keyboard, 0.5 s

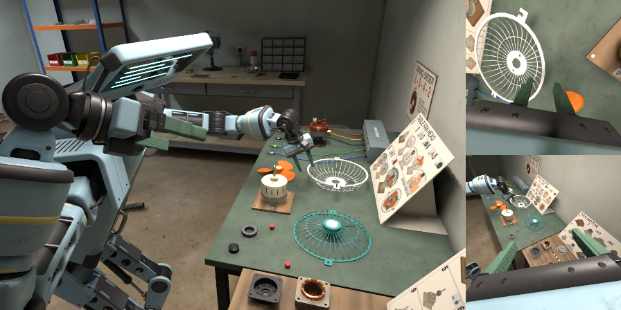R -99 196 484, 75 46 48, 66 -40 -64, 110. L 267 578 1101, 38 93 1, -93 38 -4, 41. Base. Camera 1467, -2 43 90, 100 4 0

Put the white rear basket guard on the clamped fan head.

L> d15 f33 w5 q1
